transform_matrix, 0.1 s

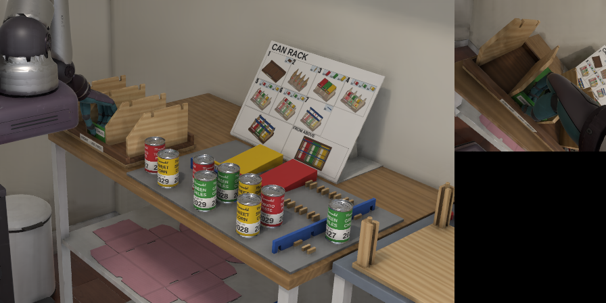R 358 216 871, 8 -5 -100, 97 24 7, 4, tips 16 29 125, 19 49 120, 6 47 116, -11 44 113, -28 70 109. Base. Camera -618 -1530 1662, 59 71 -39, 78 -63 4
matrix: -0.239 0.967 0.083 0.358 0.969 0.244 -0.050 0.216 -0.068 0.068 -0.995 0.871; gripper: 0.004; thumb: 0.016 0.029 0.125; index: 0.019 0.049 0.120; middle: 0.006 0.047 0.116; ring: -0.011 0.044 0.113; little: -0.028 0.070 0.109
base: 0.000 0.000 0.000

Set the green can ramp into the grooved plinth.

matrix: -0.239 0.967 0.089 0.358 0.968 0.244 -0.051 0.216 -0.071 0.074 -0.995 0.872; gripper: 0.000; thumb: 0.015 0.033 0.125; index: 0.019 0.043 0.117; middle: 0.006 0.044 0.115; little: -0.027 0.069 0.109
